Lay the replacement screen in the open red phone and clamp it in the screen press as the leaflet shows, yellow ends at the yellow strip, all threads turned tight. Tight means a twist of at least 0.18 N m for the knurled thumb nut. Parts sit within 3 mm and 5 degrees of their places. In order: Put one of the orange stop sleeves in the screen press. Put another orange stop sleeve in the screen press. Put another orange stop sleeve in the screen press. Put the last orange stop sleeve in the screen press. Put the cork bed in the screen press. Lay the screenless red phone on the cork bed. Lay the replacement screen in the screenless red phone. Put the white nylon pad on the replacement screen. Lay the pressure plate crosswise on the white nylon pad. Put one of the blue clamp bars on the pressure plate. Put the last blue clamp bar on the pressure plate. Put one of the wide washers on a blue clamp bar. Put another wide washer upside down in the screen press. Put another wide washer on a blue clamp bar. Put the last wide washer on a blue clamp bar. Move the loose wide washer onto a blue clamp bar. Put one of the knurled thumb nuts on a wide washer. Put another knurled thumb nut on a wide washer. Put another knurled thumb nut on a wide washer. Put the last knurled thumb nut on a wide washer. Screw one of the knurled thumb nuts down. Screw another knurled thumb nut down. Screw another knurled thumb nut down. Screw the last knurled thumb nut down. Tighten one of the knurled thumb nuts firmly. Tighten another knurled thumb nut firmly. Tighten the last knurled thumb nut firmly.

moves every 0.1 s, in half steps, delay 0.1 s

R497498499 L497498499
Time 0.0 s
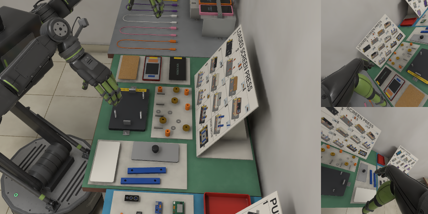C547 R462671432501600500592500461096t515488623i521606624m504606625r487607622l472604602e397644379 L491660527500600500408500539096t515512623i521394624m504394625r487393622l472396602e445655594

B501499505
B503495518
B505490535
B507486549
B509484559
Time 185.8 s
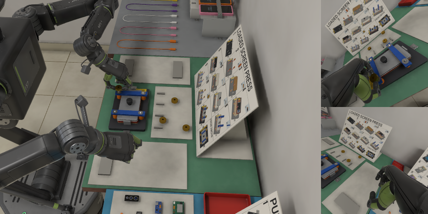C547 R478694395495594534599500514022t516521607i517573608m506543574r490540566l479539560e388663344 L467720484501600500400501506010t518471606i518436608m507455564r490459557l478459552e451667562

hold
L498500501
L498502501
L498504501
L499504503
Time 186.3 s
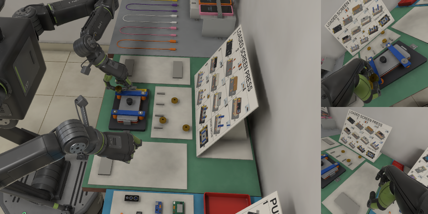C547 R478694395495594534599500514022t516521607i517573608m506543574r490540566l479539560e388663344 L467721484501600500400501506010t518471606i518436608m507455564r490459557l478459552e451667562

L499502503
L496502502
L496504502
hold
hold
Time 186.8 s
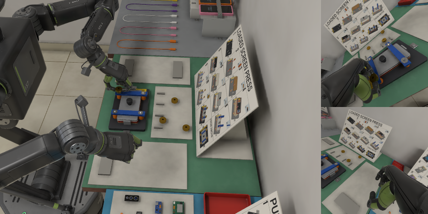C547 R478694395495594534599500514022t516521607i517573608m506543574r490540566l479539560e388663344 L467722484501600500400501506010t518471606i518436608m507455564r490458557l478459552e451668562

L498500501t500499499i501504498r500499500
Lt500499500i500502500
Lt500501500i500499500r500501500
Lt500504500i500497500r500501500
Lt499506500i499495500
Lt499508501i499491499m500501504r500500502l500500502
Lt499505500i499494499m500501507r500499504l501503503
Lm500501507r500501506l501502504
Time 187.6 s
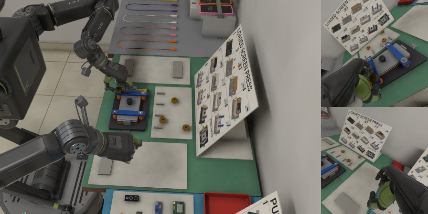C547 R478694395495594534599500514022t516521607i517573608m506543574r490540566l479539560e388663344 L467723484500600500400500506021t517479607i517428608m507456566r490459559l478459553e451668562

Lm500500506r500501503l500501502
Lr500500502l500500502
Lr500500502l500500502
hold
L499496503r500500502l501500502
L499478503r500500502
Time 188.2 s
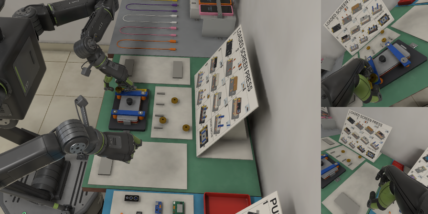C547 R478694395495594534599500514022t516521607i517573608m506543574r490540566l479539560e388663344 L467722484501600500400501506023t516480606i517427607m507456574r490460564l478461558e451668562

L501460502
L521462500
L546472498m500500501
L577488495
L599496494e504500491
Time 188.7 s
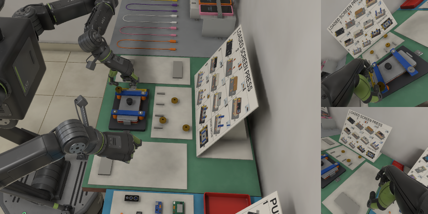C547 R478694395495594534599500514022t516521607i517573608m506543574r490540566l479539560e388663344 L474715483500600500400500506023t516480606i517427607m507456574r490460566l479461559e451665562

L606500495
L608500494
L607502492
L609502492e515508460
L604512494e514510458
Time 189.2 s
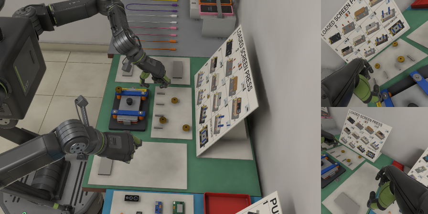C547 R478694395495594533599500514022t516521607i517573608m506543574r490540566l479539560e388662343 L504715481500600500400500506023t516480606i517427607m507456575r490460566l479461559e453667557

L593522496e516516453
L557538497
L522546499
L504534503
hold
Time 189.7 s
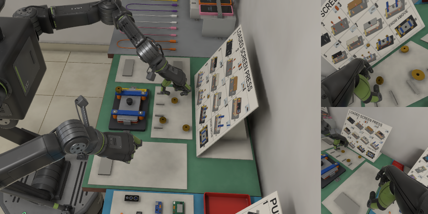C547 R478694395495594534599500514022t516521607i517573608m506543574r490540566l479539560e388662343 L521724480500600500400500506023t516480606i517427607m507456575r490460566l479461559e456671548

hold
L498498501
L498502501
L499516503500498500500
L497532504
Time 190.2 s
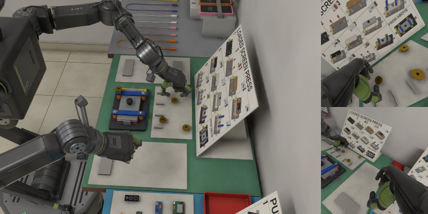C547 R478694395495594534599500514022t516521607i517573608m506543574r490540566l479539560e388662343 L521726480501600500400501505023t516480606i517427607m507456575r490460566l479461559e456673548

L497534504
L499526503
L499512503499500498500
L498504501
hold
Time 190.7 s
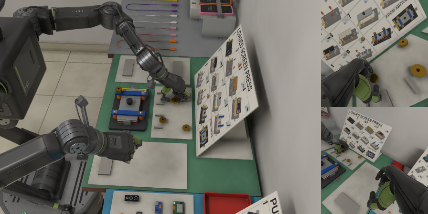C547 R478694395495594534599500514022t516521607i517573608m506543574r490540566l479539560e388662343 L521733480501600500400501505023t516480606i517427607m507456575r490460566l479461559e456677548

hold
Lt501495500i501505500
hold
hold
Lt500498500i500504500
Li500504500
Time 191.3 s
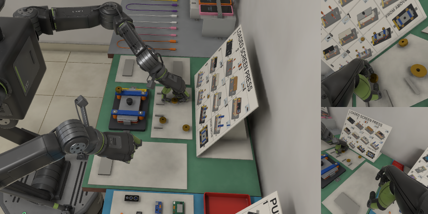C547 R478694395495594534599500514022t516521607i517573608m506543574r490540566l479539560e388662343 L521733480501600500400501505016t517475606i517431607m507456575r490460566l479461559e456677548

Lt500498500i500504500
Lt500497500i500504500
Lt500496500i500504500
Lt500501500i500501500
Lt500499499i500502499m500500498r500500498l500500499
Lt500497498i500503498m500500497r500500497l500500497
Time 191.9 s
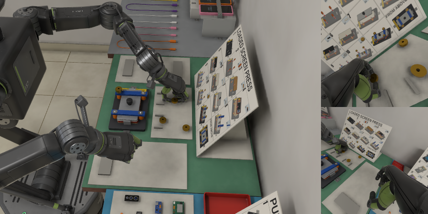C547 R478694395495594534599500514022t516521607i517573608m506543574r490540566l479539560e388662343 L521733480501600500400501505011t517473607i518436608m507456575r490460566l479461559e456677548

Lt501495499i501504499m500500497
Lm500500497r500500497l501499497
Li501504499m500500497r500500497
Lm500500497l501499498
L498494501m500500497r500500497l500500498
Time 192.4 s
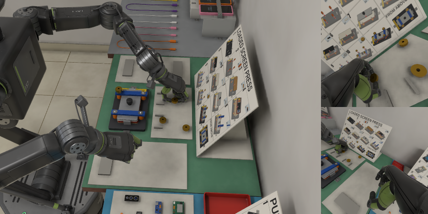C547 R478694395495594534599500514022t516521607i517573608m506543574r490540566l479539560e388662343 L521733480501600500400501505010t518471607i518437608m507456570r490460562l479460555e456677548

L498472501
Re500500500 L495446503m500500497r500499498l500499498e499468503
L480428504
L457426505
L430452508m500499499r500499499
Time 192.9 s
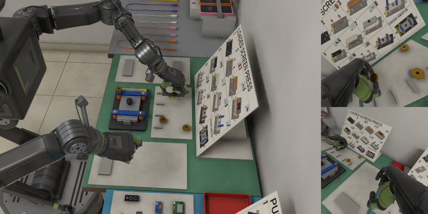C547 R478694395495594534599500514022t516521607i517573608m506543574r490540566l479539560e388662343 L520723480501600500400501505010t518471607i518436608m507456566r490459559l479459553e456671549

L407482509
L401496510e486486537
L405502510
L427514507
L453522505
